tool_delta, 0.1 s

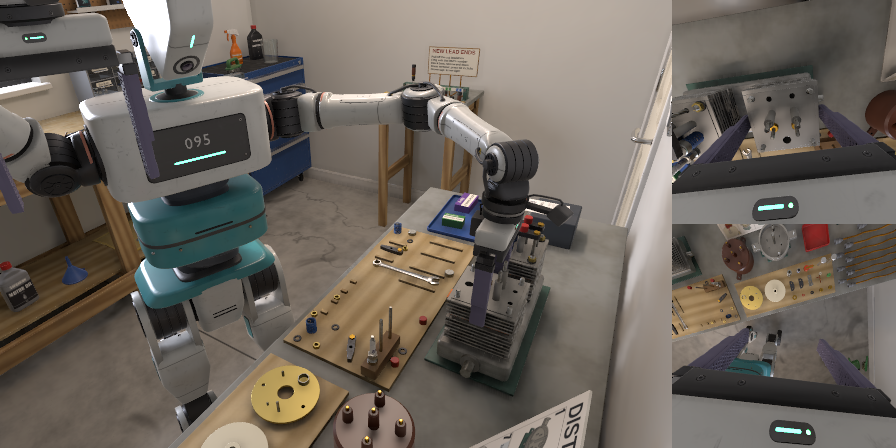R -289 192 448, 0 100 0, -84 0 -55, 128. L 253 519 617, 0 100 0, -54 0 -84, 126. Base. Camera 652, -2 50 87, 100 5 0

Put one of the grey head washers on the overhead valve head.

R500500500 L500500473500500500500
